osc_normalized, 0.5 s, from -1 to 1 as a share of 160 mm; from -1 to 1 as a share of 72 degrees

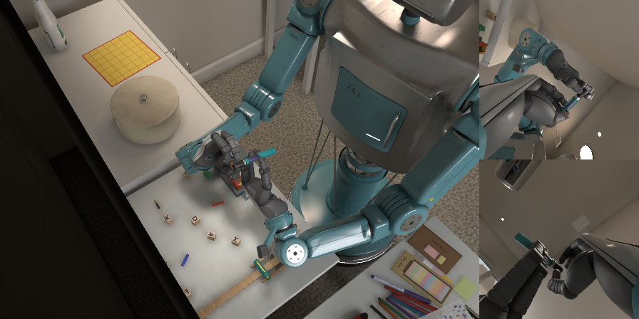R 545 -39 316, 16 96 25, -20 -21 96, 7, tips 18 31 107, 18 63 108, 6 43 74. L 491 -35 291, -28 -24 93, 5 96 26, 8, tips 17 -36 124, 25 -59 125, 7 -59 125. Base. Camera 833 294 1020, -36 -41 -84, -73 68 -2

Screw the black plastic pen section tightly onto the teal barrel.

[0.000, 0.000, 0.000, 0.000, 0.000, 0.000, 0.99, 0.000, 0.017, 0.000, 0.005, -0.049, 0.001, 0.000, 0.000, 0.000, 0.000, 0.000, 0.000, 0.000, 0.000, 0.000, 1.00, 0.000, 0.000, 0.000, 0.000, 0.000, 0.000, 0.000, 0.000, 0.000, 0.000, 0.000, 0.000]
